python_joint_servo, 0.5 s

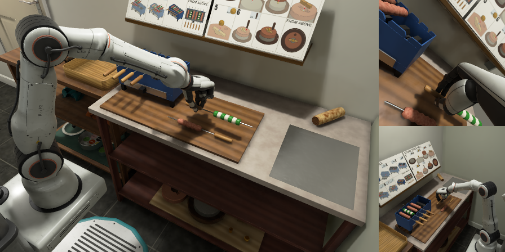R joints 28 13 111 37 19 -66, 646 -250 955, 11 -13 -99, 99 -9 12, 10, tips 22 48 177, 33 79 178, 10 80 178, -14 58 82, -30 58 74. Torso joints 470. Base. Camera -221 -645 1678, 67 33 -66, 47 -88 3
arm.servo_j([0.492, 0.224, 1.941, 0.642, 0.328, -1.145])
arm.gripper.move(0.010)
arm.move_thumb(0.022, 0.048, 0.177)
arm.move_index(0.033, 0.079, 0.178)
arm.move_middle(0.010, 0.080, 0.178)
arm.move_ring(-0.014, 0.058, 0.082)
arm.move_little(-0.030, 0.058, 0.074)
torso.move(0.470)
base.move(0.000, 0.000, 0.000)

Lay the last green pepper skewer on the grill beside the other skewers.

arm.servo_j([0.546, 0.110, 2.013, 1.034, 0.563, -1.922])
arm.gripper.move(0.000)
arm.move_thumb(0.025, 0.083, 0.163)
arm.move_index(0.030, 0.064, 0.172)
arm.move_middle(0.008, 0.063, 0.169)
arm.move_ring(-0.014, 0.061, 0.079)
arm.move_little(-0.030, 0.059, 0.073)
